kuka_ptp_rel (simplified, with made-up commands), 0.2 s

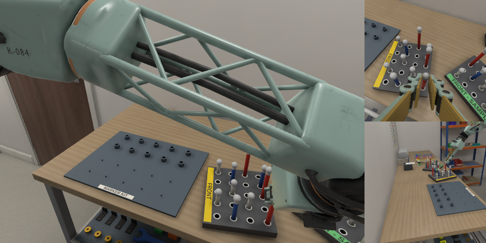R joints 35 60 49 38 80 -108, 978 -422 137, 28 54 -79, 89 -46 1, 17. Torso joints 76. Base. Camera 639 -702 547, 30 82 -48, 94 -33 1

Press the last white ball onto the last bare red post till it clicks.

PTP_REL {A1 -0.01, A2 -0.07, A3 0.05, A4 0.00, A5 0.01, A6 0.02}
GRIP(0.0)
